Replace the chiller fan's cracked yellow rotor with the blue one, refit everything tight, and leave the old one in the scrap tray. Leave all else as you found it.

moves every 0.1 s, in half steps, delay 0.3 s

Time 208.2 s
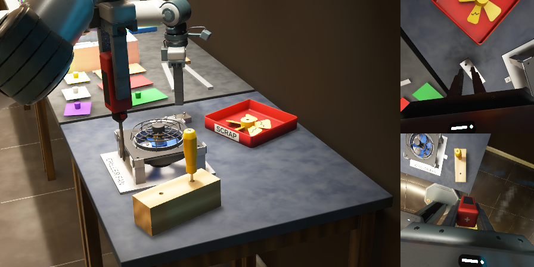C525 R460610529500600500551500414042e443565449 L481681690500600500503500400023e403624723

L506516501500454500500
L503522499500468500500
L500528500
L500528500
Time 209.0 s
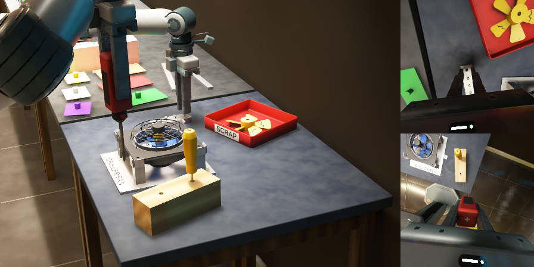C525 R461610529500600500551500414042e443565449 L484689690500600500546500411023e405628721

hold
hold
hold
L496498502
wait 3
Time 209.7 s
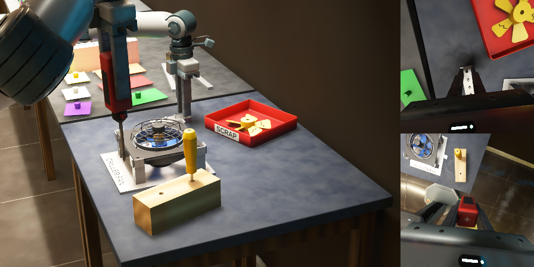C525 R460610529500600500551500414042e443565449 L484690691500600500546500411023e405629721

L498498499500498500477
hold
hold
L497498501
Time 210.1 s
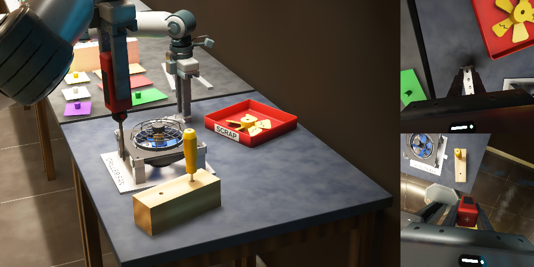C525 R460610529500600500551500414042e443565449 L484690691500600500546500411021e405629721

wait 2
L497486501
L497474501
L497456501
L493446496
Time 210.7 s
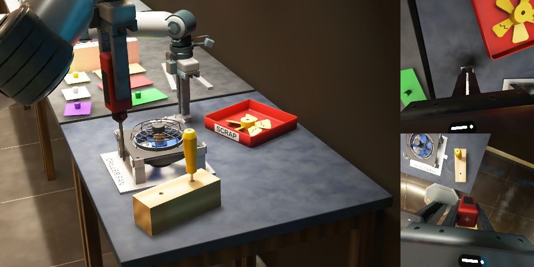C525 R460610529500600500551500414042e443565449 L484690691499600500546500411008e405629721

L481434474
L464428448e496468507
L444432422
L435440407
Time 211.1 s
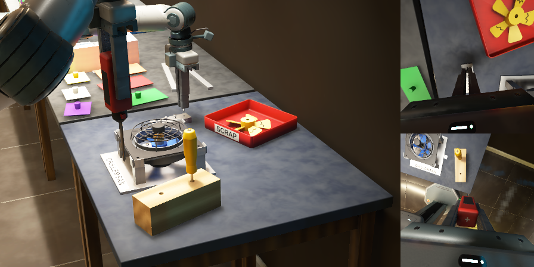C525 R461610529500600500551500414042e443565449 L483683690500600500546500411008e405626721

L428452398e504464500
L428460395e508458498
L426466394
L424470393497500501500e520462486
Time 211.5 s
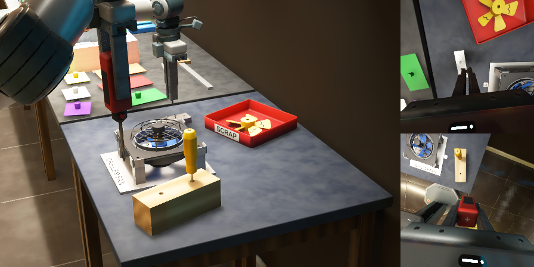C525 R460610529500600500551500414042e443565449 L475672677500600501546501411008e404621722

L424474391e524460484
L424478391e532464475
L422484390e539478467
L422494392e544492461
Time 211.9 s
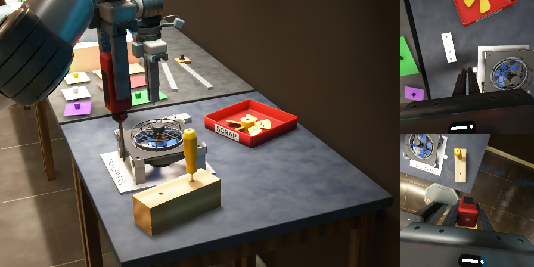C525 R461610529500600500551500414042e443565449 L463667660501600501546500411007e406615722

L431508405e544504461
L444522422e538512464
L464536450
L481540477
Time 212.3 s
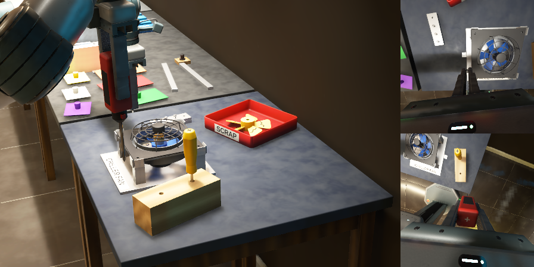C525 R460610529501600500551500414042e443564449 L451665641501600501546500411007e412610717

L492536493
L497526501
L499514502
hold
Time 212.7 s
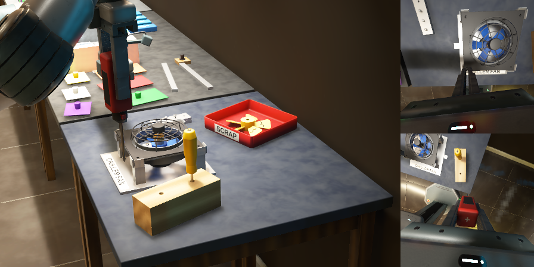C525 R461610529500600500551500414042e443565449 L445670633500600500546500411007e417612712

hold
hold
hold
L497502501
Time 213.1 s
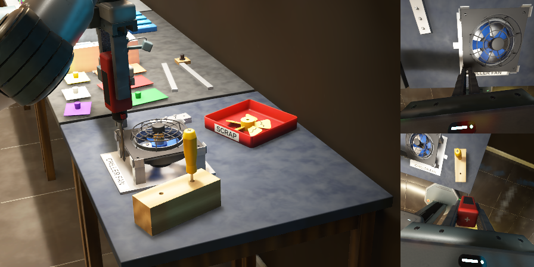C525 R461610529500600500551500414042e443565449 L445673633500600500546500411007e417615712

L497506501
L497510501
L497512501
L496512502
L496514502
L496512502
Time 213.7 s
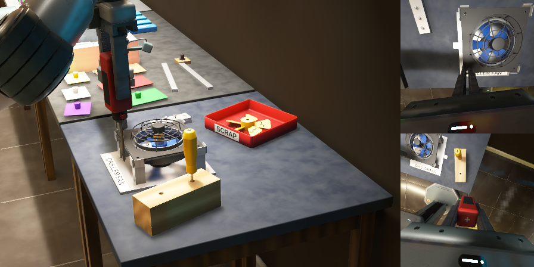C525 R461610529500600500551500414042e443565449 L445674633500600500546500411007e417615712

L497498501
hold
hold
L497496501
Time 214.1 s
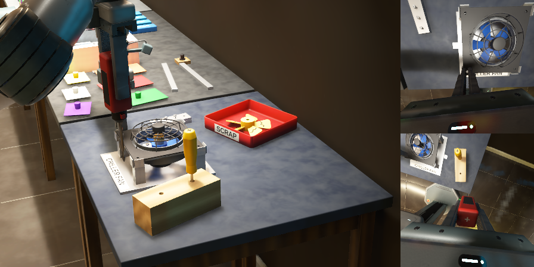C525 R460610529501600500551500414042e443565449 L445675633501600500546499411007e416616713

hold
hold
hold
L498498503
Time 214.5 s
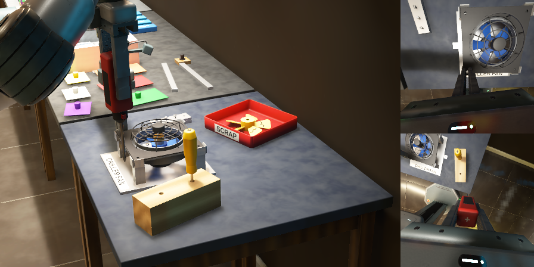C525 R461610529500600500551500414042e443565449 L445675633500600500546500411007e417616712

hold
L496500502
L496504502
L497508501
L497510501
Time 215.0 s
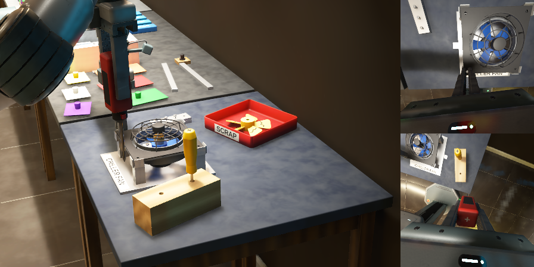C525 R461610529500600500551500414042e443565449 L445675633500600500546500411007e416616713

hold
hold
hold
L499498502500500500516
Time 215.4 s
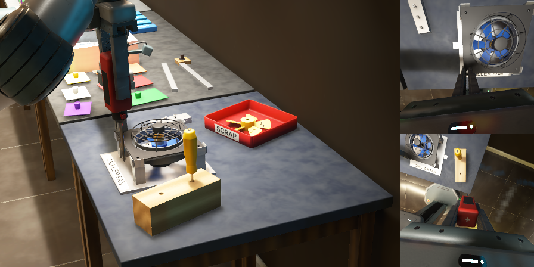C525 R461610529500600500551500414042e443565449 L445676633500600500546500411007e416617713

hold
hold
hold
hold
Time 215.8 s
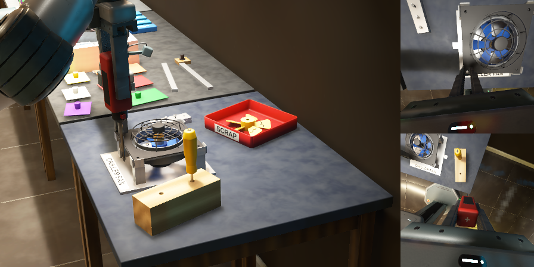C525 R460610529500600500551500414042e443565449 L445677633500600500546500411024e416617713

hold
L497482501
L500466507
L517454534
L535456566
L553472598
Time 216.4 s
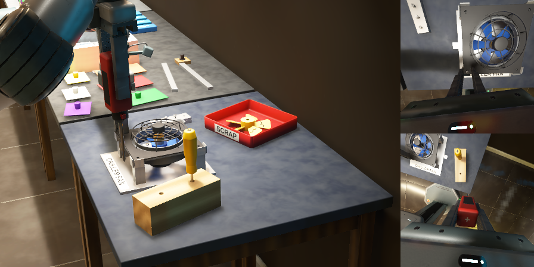C525 R461610529500600500551500414042e443565449 L445676633500600500546500411024e416617713

L563492615
L570510624
L572520625501500498500
L570526624
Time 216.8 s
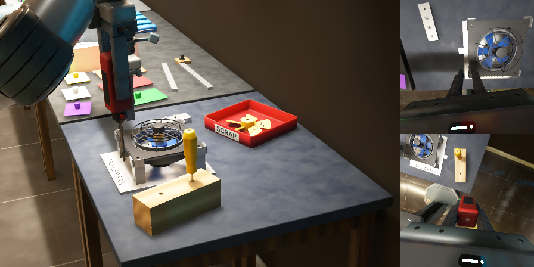C525 R461610529500600500551500414042e443565449 L450669642500600500546500411024e412613717

L569534621
L568542620
L566550615e489514507
L555556599e493518503
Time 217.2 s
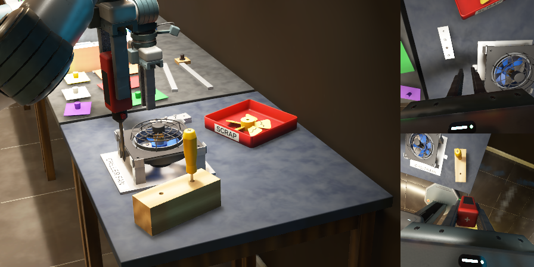C525 R461610529500600500551500414042e443565449 L463672662500600499546500411024e404615723

L543560575
L524554545
L511546521
L501532505
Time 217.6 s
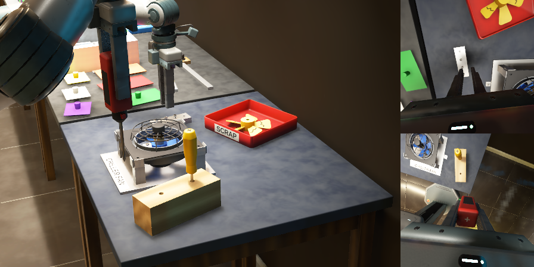C525 R461610529500600500551500414042e443565449 L474680682499600499546500411024e401618725

L498522499
L498512499
hold
hold
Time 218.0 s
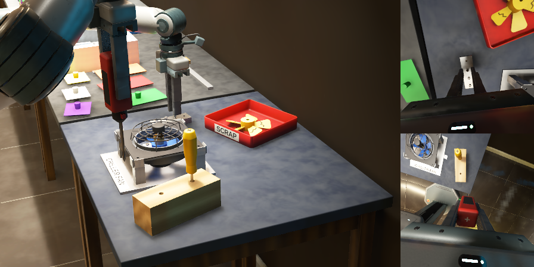C525 R461610529500600500551500414042e443565449 L477688688500600500546500411024e401622725

hold
L498498499500500500477
hold
hold
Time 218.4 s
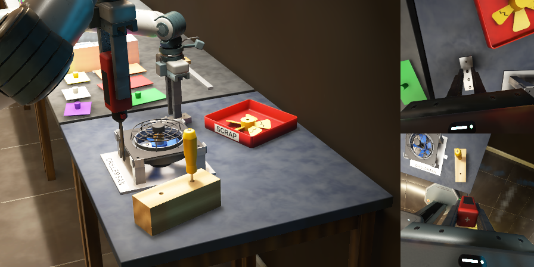C525 R460610529500600500551500414042e443565449 L477690687500600500546500411024e400623725

hold
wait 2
L497486501
L497472501
L497456501
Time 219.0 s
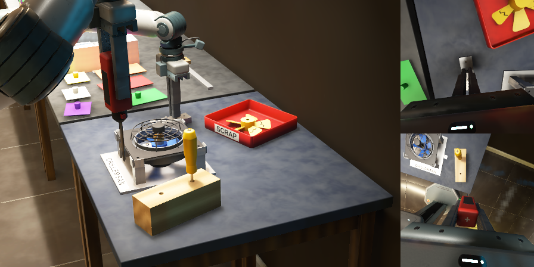C525 R460610529500600500551500414042e443565449 L477690687500600500546500411007e401623725

L498444496
L500432477
L502424450
L506424424
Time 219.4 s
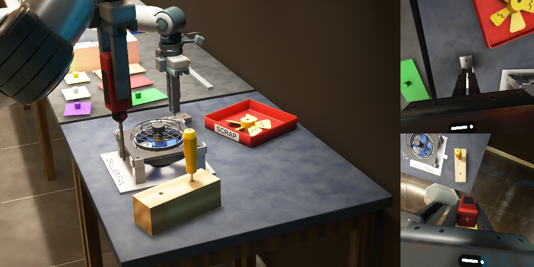C525 R460610529500600500551500414042e443565449 L477686687500600500546500411007e401621725

Re501498503 L508432406e552464461
L508444395e557466455
L510454391
L510462387
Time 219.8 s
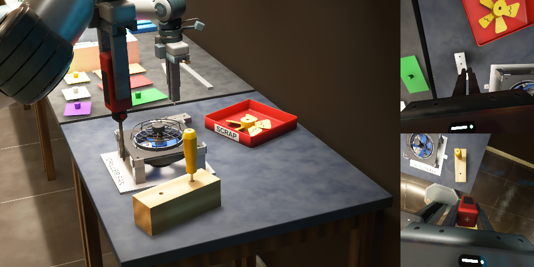C525 R460610529500600500551500414042e443565449 L478674679500600500546500411007e404616723

L509472389
L507492399
L505514419
L502532450
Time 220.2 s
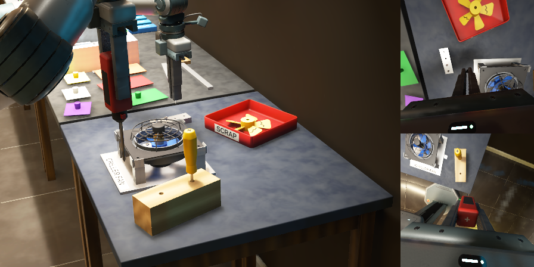C525 R461610529500600500551500414042e443565449 L480666660500600500546500411007e414611715

L500538477
L499534495
L497526501
hold
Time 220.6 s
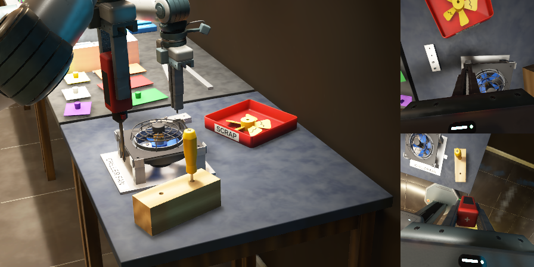C525 R461610529500600500551500414042e443565449 L481668647500600500546500411007e422611707

hold
hold
hold
hold
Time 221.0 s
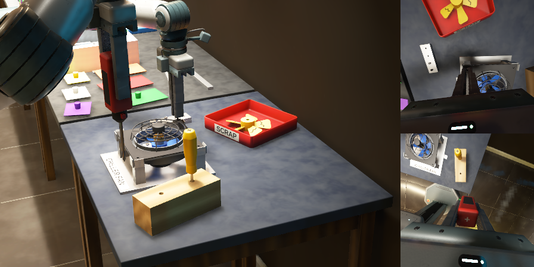C525 R461610529500600500551500414042e443565449 L481673647500600500546500411007e422615707

L497502501
L497506501
L497510501
L497512501
L497512501
L496514502
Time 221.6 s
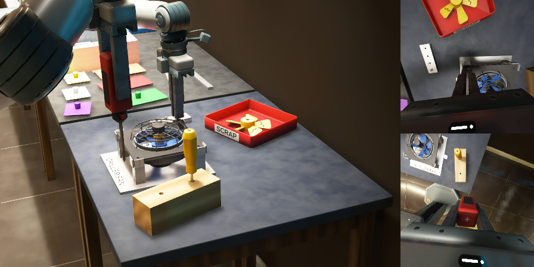C525 R461610529500600500551500414042e443565449 L481673647500600500546500411007e422615707

L498512503
L497498501
hold
hold
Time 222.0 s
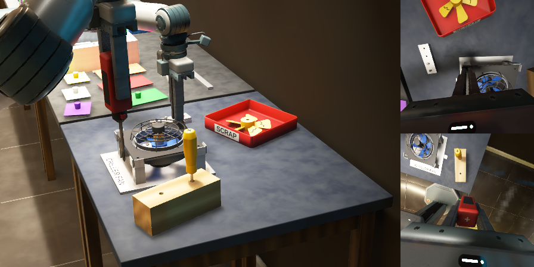C525 R460610529500600500551500414042e443565449 L481675647500600500546500411007e422616707

hold
hold
hold
L498498503
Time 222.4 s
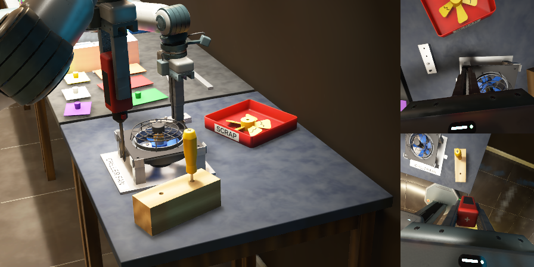C525 R461610529500600500551500414042e443565449 L481675647500600500546500411007e422616707

hold
L500498504
L498500503
L498502503
L496506502
